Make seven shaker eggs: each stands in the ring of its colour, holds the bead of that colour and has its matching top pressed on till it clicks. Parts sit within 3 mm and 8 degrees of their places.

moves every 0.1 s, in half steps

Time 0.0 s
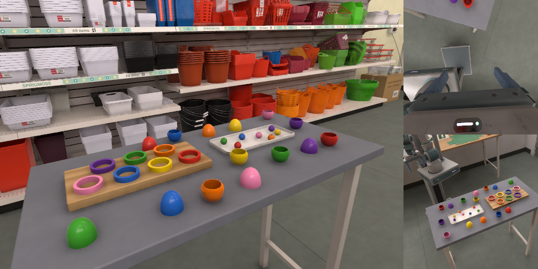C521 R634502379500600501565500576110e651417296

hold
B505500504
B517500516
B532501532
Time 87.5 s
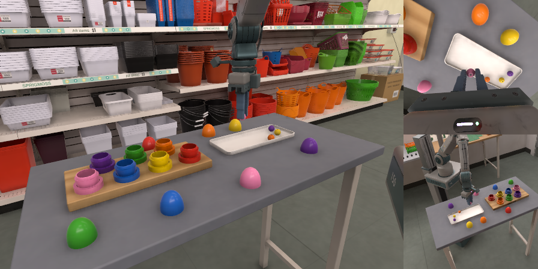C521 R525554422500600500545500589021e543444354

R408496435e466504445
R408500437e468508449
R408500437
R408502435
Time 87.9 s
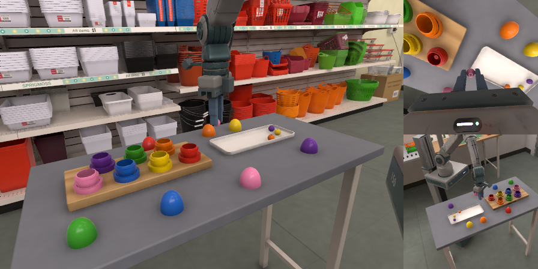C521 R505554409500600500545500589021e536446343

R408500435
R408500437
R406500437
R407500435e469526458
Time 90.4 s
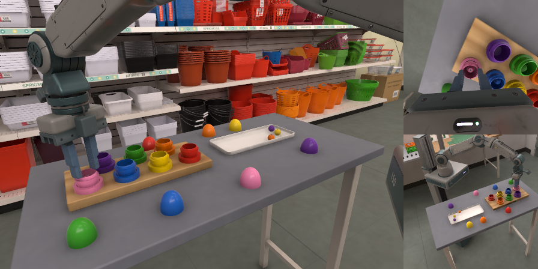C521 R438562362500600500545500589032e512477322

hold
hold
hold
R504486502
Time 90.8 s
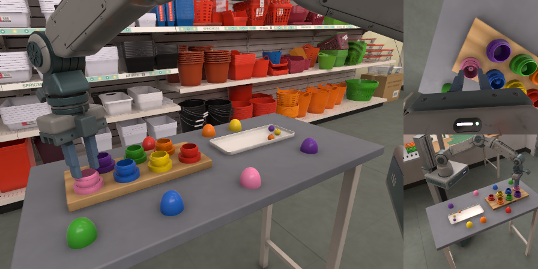C521 R438562362500600500545500589032e512477322

R512474507
R534468523
R561470539500504500500
R581478550500508500500
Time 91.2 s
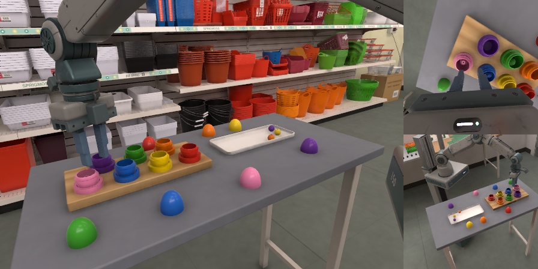C521 R445556366499600500546500589032e515469322

R590488555500510500500e530444502
R592496557500512500500
R592498557500516500500
R594498557500518498500
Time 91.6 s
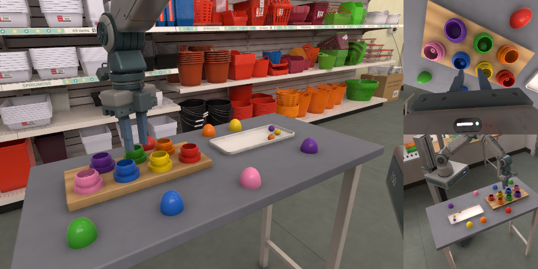C521 R461554376499600500553501585032e522457323

R594500557500518498500
R592500555500518500500
R592500555500518500500e525474520
R592498557502518498500
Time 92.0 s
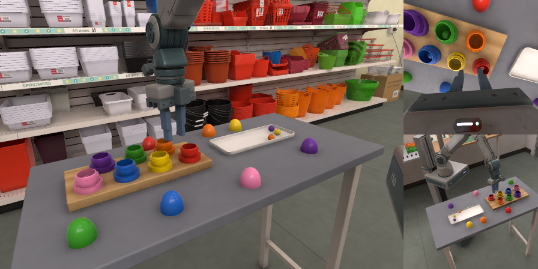C521 R484555390499600500565501576032e528450328

R592500557502518498500
R592500557500518500500
R592500557500518500500
R592500555500516500500
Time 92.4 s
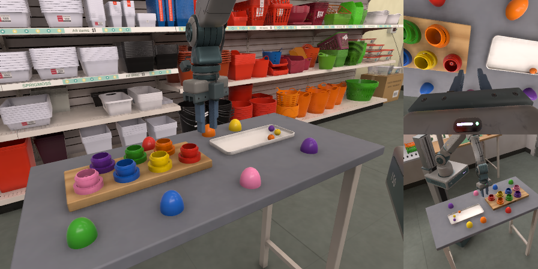C521 R501555400499600500573501568032e533446335

R592500555500516500500e519490536
R592500555500518498500
R592502555500518498500
R592508555500518500500
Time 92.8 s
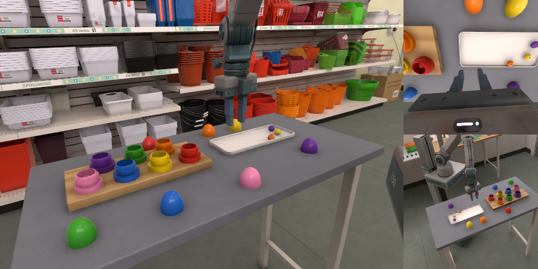C521 R523555413500600501582500557032e538444344

R590514555500516500500
R586524552500512500500
R579530548500510500500e510518557
R567534541
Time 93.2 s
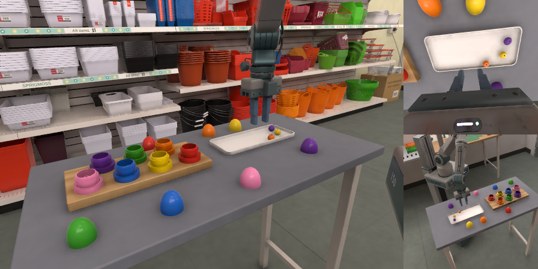C521 R542560424499600500587501549032e542446356

R552532532500504498500
R533526520
R517516511
R508508505
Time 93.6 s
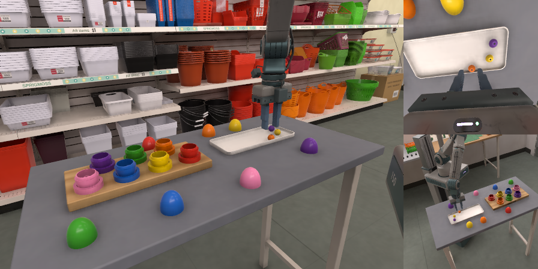C521 R550565429500600500588500547032e543449363

hold
hold
hold
R500512500
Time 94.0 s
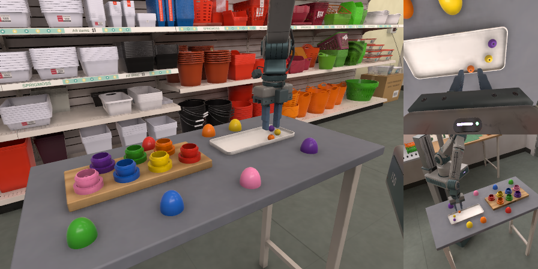C521 R550566430500600500588500547032e543449363

R500526500
R500532500
R500530498
R500522498
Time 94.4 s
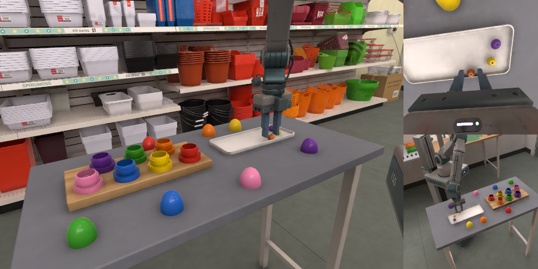C521 R550572429500600500588500547032e542452366

R500514500
R500506500
R500502500
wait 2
R500500500500500500487
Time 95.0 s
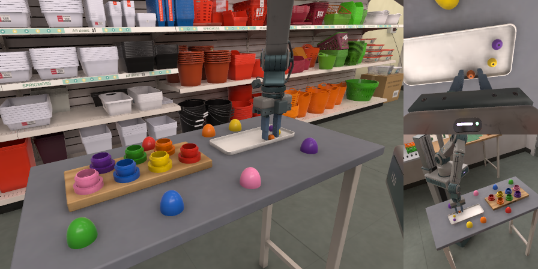C521 R550573429500600500588500547032e542453367

hold
hold
hold
R500492500
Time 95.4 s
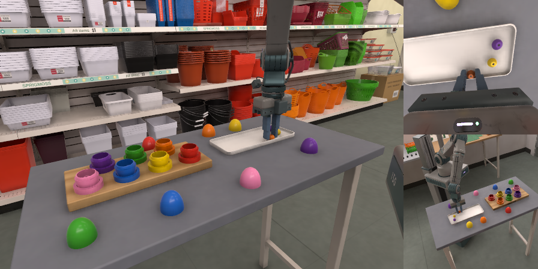C521 R550573429500600500588500547021e542453367

R500478500
R492454497500498500500
R480432495e505466458
R461426487500494500500e500468450
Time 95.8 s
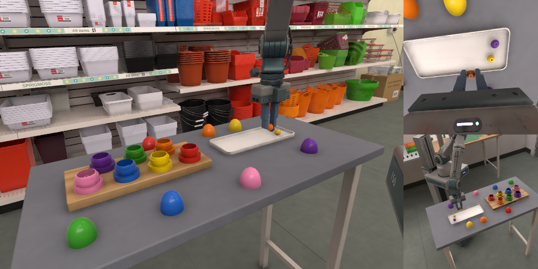C521 R547562429500600501588500548021e543449362

R437436479500486500500e492474447
R418456472500482500500e486486451
R406476469500478500500e479498458
R400490467500476500500e475506464
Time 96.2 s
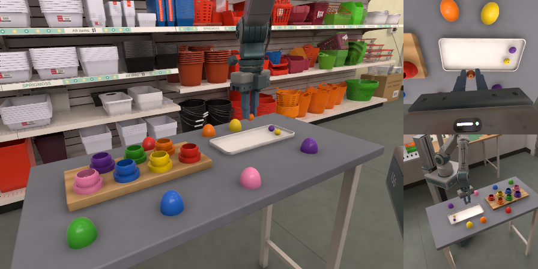C521 R530554423500600501580500560021e540445352

R398498466500476500500e472512470
R400500467500478500500e472516474
R402500467500476500500e472518476
R400502467500476502500e472520478
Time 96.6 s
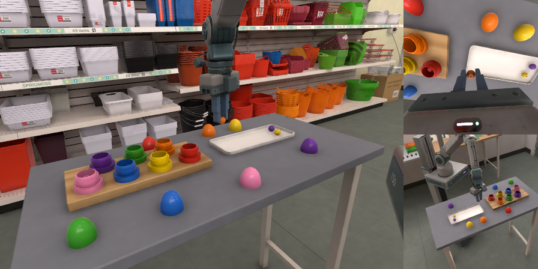C521 R508554416500600500568500573021e534448345

R400502467500476502500
R400502469500476500500
R400504467500476500500
R404508469500480500500
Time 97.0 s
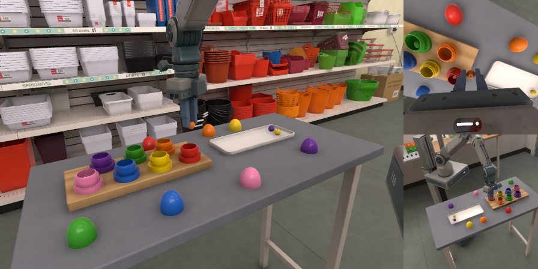C521 R487554409500600500554500584021e528454342

R408512469500482502500
R422518474500486502500
R441526480
R465528489500498500500
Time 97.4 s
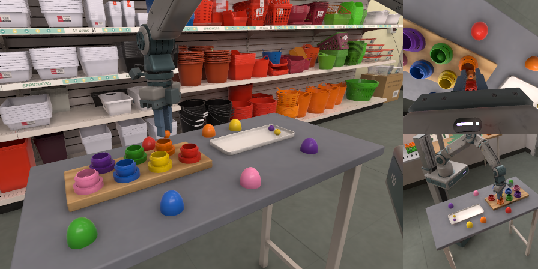C521 R472559404499600500548500588021e522462341

R486524495
R498516500
hold
hold
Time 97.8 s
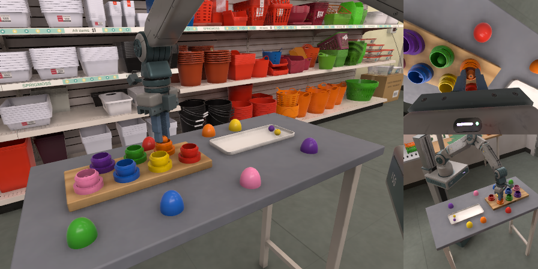C521 R471562403499600500547500588021e521465342

R500500500
hold
R500500500500500500511
hold
hold
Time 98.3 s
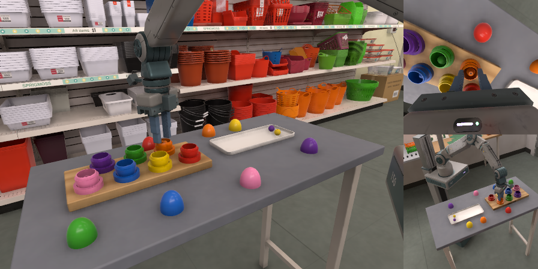C521 R471562403499600500547500588032e521464342

hold
hold
hold
R504488502
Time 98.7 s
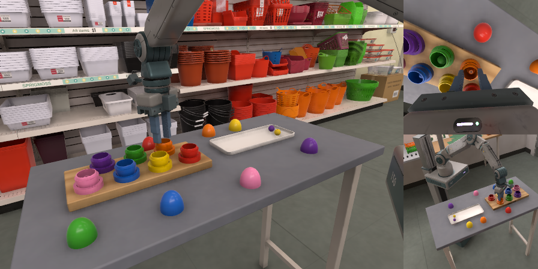C521 R471562403499600500547500588032e521464342

R514474505
R539466517e516472497
R566470527
R586480534
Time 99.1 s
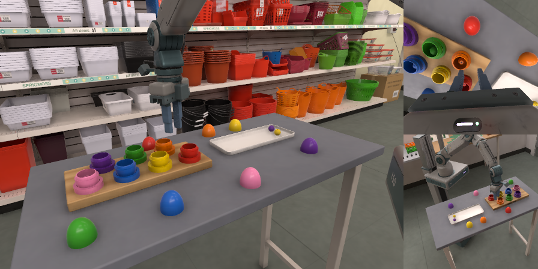C521 R481555407499600500547500588032e524459341

R595488541500498500500
R597496541
R597498541
R597498541
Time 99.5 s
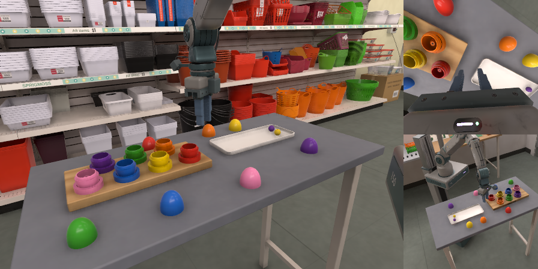C521 R502554416499600500547500588032e532451347

R599500541e530480528
R599500541e530484528
R597500541500498500500e534484533
R599500541
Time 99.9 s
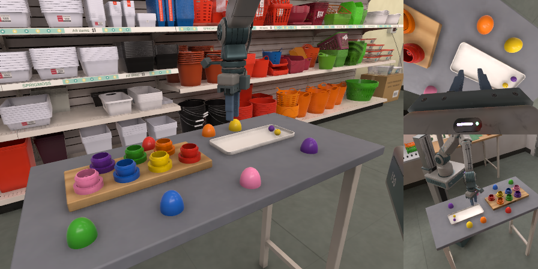C521 R523555425499600501546500589032e539447353

R599502541
R597508541
R595516539
R591524539500498498500
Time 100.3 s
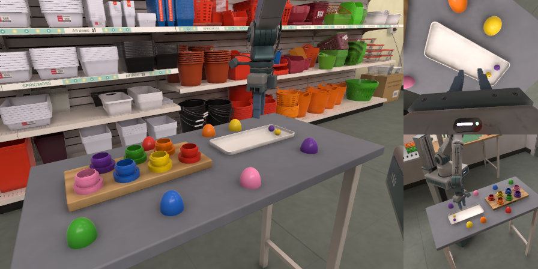C521 R543557434499600501546500589032e547445362

R586532536
R570534529e517518543
R553532522e511518535
R535524515e508514525
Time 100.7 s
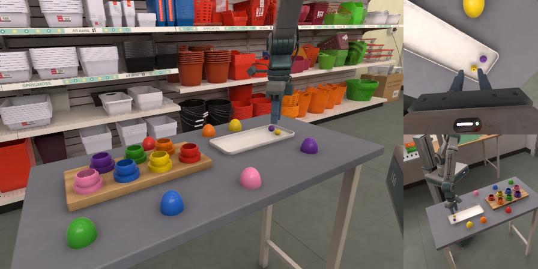C521 R557564439500600501545500589032e552448371

R520516507e507510515
R508506505e504504506
R502502500500500500500e500502502
hold
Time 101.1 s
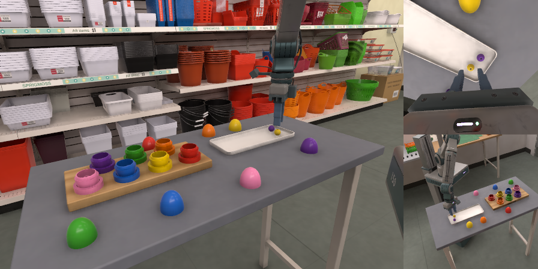C521 R559565440500600501545500589032e552449373

hold
R500512500
R500526500
R500532500
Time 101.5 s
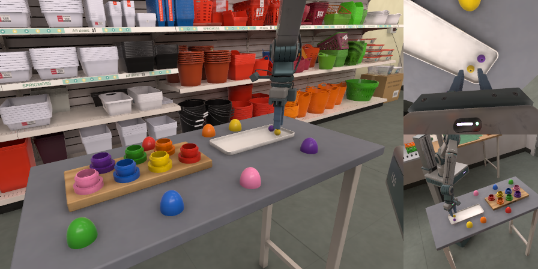C521 R559569440500600501545500589032e552451375

R500530500
R500522500
R500514500
R500506500
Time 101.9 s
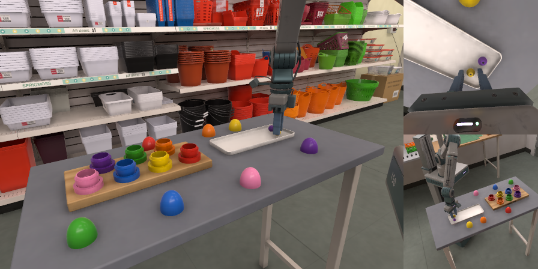C521 R559573440500600501545500589032e552453377

R500502500
hold
hold
R500500500500500500487
hold
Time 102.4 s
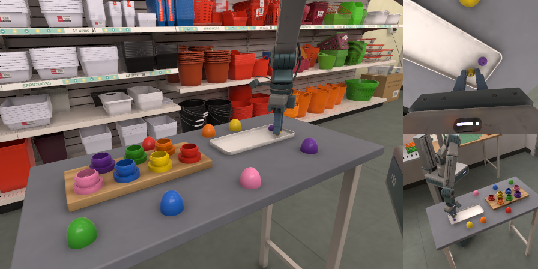C521 R559573440500600501545500589021e552454377

hold
hold
R500496500
R500482500
R496464498
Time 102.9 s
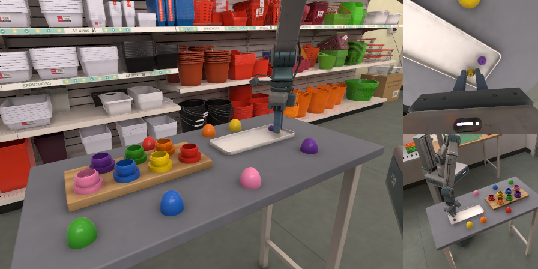C521 R559571440500600501545500589021e552453377

R485438491
R469422480
R447428462e485460437
R426448448e475470434
